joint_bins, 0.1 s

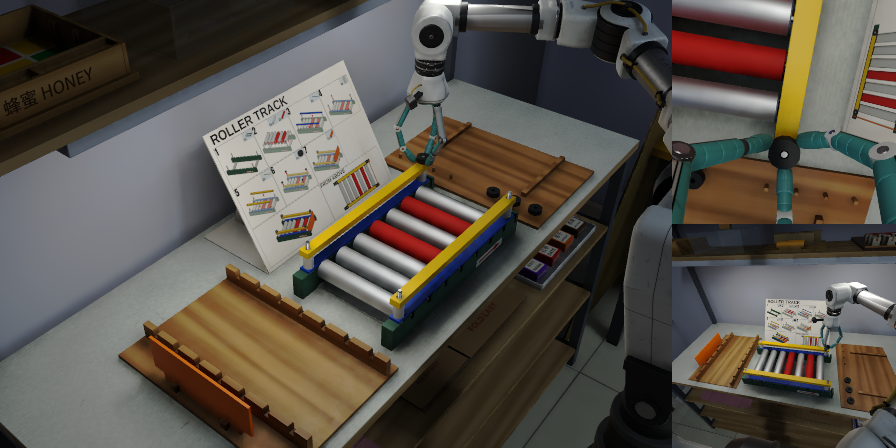R joints 108 45 -102 76 -81 89 -128, 628 -242 937, 0 0 -100, 93 -36 0, 27, tips 0 -18 200, 18 10 200, -18 11 200. Torso joints 285. Base. Camera -110 938 1815, 51 -61 -61, -77 -64 -1

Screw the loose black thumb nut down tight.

128 128 128 128 128 128 172 26 128 141 121 112 119 118 144 119 117 128 128 128 128
